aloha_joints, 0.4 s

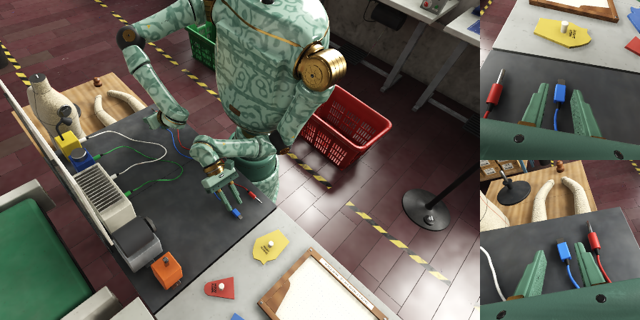R joints 84 18 -125 102 123 -141 56, 367 -247 45, 5 -80 -60, -100 -6 0, 40. L joints 12 -5 -24 99 9 -157 -25, 384 255 39, 4 80 -59, 100 -7 -2, 31. Torso joints 358. Base. Camera 776 573 922, -48 -39 -79, -72 69 9
[0.203, -0.080, -0.425, 1.724, 0.153, -2.735, -0.430, 0.29, 1.471, 0.309, -2.187, 1.788, 2.154, -2.457, 0.983, 0.36, 0.358, 0.000, 0.000, 0.000]

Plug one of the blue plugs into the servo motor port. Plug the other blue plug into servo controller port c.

[0.198, -0.062, -0.404, 1.660, 0.072, -2.590, -0.492, 0.29, 1.382, 0.362, -2.190, 1.820, 1.968, -2.472, 0.921, 0.29, 0.359, 0.000, 0.000, 0.000]
